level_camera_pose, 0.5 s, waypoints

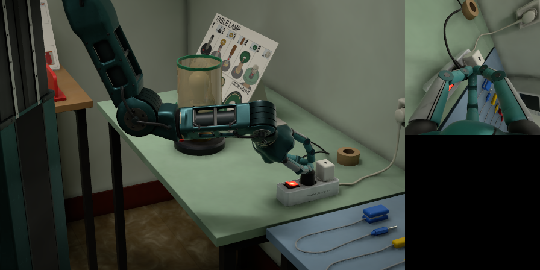R 251 709 1470, 74 58 34, 62 -41 -67, 2, tips 0 -8 153, 8 5 153, -10 6 153. Base. Camera 1605, 0 40 92, 100 0 0
R563677618574558534562459433002t500500500i500500500m500500500 B500500500

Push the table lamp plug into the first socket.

R563683618574558534562459433000t500507498i491495496m508496497
